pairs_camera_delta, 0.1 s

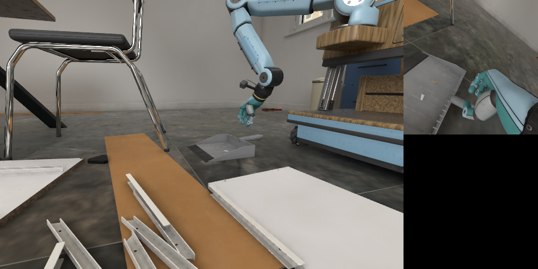R 197 -44 948, -10 98 17, -34 -19 92, 10, tips 17 27 115, 20 59 110, 5 44 81, -10 40 71, -21 39 65. Camera 262, 0 -98 -21

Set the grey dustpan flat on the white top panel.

position x=+0 y=+0 z=+0 grip=+5 thumb thumb_x=-1 thumb_y=-3 thumb_z=+4 index index_x=+0 index_y=+1 index_z=+2 middle middle_x=+0 middle_y=+4 middle_z=+7 ring ring_x=+0 ring_y=-2 ring_z=+3 little little_x=+1 little_y=-1 little_z=+3
